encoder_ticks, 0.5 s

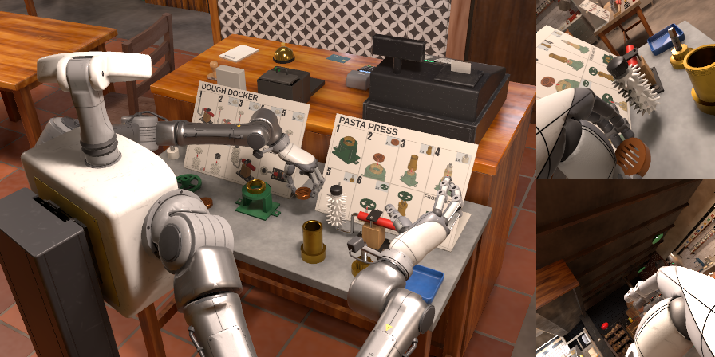R joints -33 53 38 128 -117 2 -106, 452 -436 447, 79 62 2, 55 -71 43, 104, tips 9 -10 133, 25 112 135, 7 113 135, -11 113 131. L joints 52 39 -57 92 68 -53 -7, 689 74 102, 1 -2 -100, -47 88 -3, 41, tips 14 -22 134, 26 -79 135, 7 -79 135, -11 -47 60. Torso joints 808. Base. Camera -427 -936 1174, 58 59 -56, 69 -72 -6
1673,2653,2476,3503,718,2069,843,104,9,-10,133,25,112,135,7,113,135,-11,113,131,2643,2487,1400,3096,2825,1450,1970,41,14,-22,134,26,-79,135,7,-79,135,-11,-47,60,808,0,0,2048

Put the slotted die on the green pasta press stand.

1672,2654,2476,3502,719,2069,843,104,9,-10,133,25,112,135,7,113,135,-11,113,131,2672,2585,1461,3096,3121,1325,1600,26,15,-44,129,25,-68,133,6,-69,132,-11,-46,61,807,0,0,2048
